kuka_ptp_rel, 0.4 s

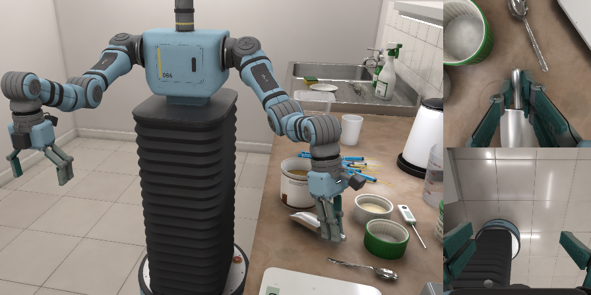R joints 70 0 45 0 -115 0, 553 -212 106, 0 0 -100, 0 -100 0, 120. L joints 53 29 53 10 -95 -150, 523 488 37, 18 21 -96, 77 -64 0, 14. Torso joints 328. Camera 1223 373 536, -89 -18 -41, -20 98 0

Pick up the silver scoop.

R: PTP_REL {A1 -0.07, A2 0.00, A3 0.20, A4 0.00, A5 -0.11, A6 0.00}
L: PTP_REL {A1 -4.23, A2 -1.38, A3 9.27, A4 -3.05, A5 -7.76, A6 17.97}
L: GRIP(0.0)
